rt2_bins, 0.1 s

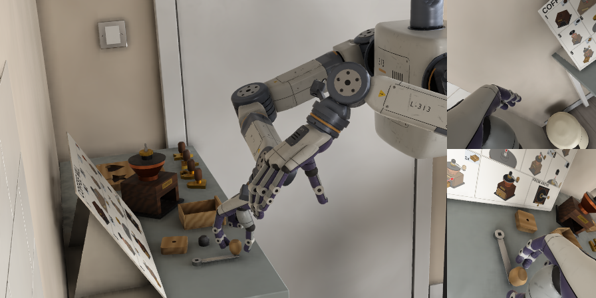R 519 28 35, 0 0 -100, 71 -71 0, 42, tips 15 18 124, 24 75 125, 6 75 125, -10 40 66, -21 39 60. L 501 382 271, 0 0 -100, -100 0 0, 96, tips 15 12 123, 21 -106 124, 4 -106 125, -13 -107 122, -28 -104 102. Camera 842 1465 747, -20 -93 -31, -97 23 -6

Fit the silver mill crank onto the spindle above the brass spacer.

0 128 128 127 128 128 128 159 128 132 128 128 124 128 128 124 128 128 128 128 128 128 128 128 128 128 128 128 128 0 128 128 128 128 128 128 128 128 128 128 128 128 128 128 128
